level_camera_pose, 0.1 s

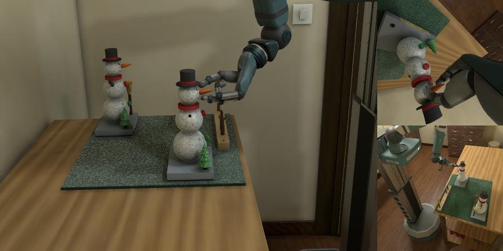R 30 308 1098, -99 12 -12, 17 66 -73, 10, tips 16 29 124, 16 65 126, 6 43 72. Base. Camera 517, -1 34 94, 100 3 0
R507577524401512488517566427010t500500500i500500500m500500500 B500500500

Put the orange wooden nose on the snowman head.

R509577524402512488517566427012t499498500m500500501
